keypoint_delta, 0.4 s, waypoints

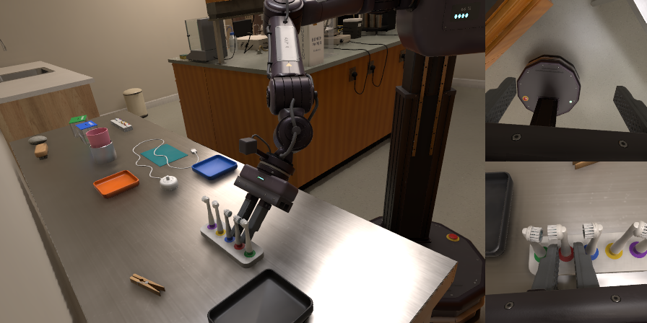R -44 381 468, -54 70 -46, -67 -2 75, 16. L 456 121 533, 0 100 0, -100 0 10, 110. Camera 417, -5 45 89, 99 11 0

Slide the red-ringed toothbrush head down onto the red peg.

R516480513 L500500500500500500500500500
